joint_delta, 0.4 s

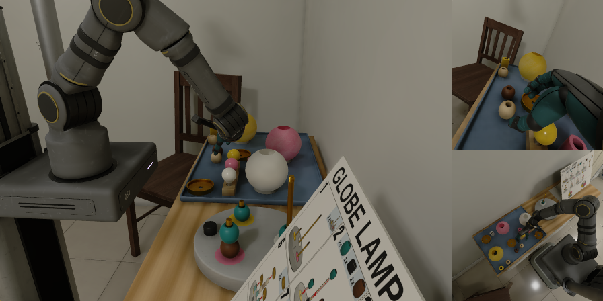R joints 24 36 34 120 57 48 -104, 355 211 69, -39 36 -85, 35 91 23, 47, tips 12 9 104, 17 69 105, 4 69 105. Torso joints 505. Base. Camera 479 -659 410, -12 92 -38, 99 12 -3

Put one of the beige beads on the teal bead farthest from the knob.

R497512505507511482484501t500500500i500500500m500500500 B500500500
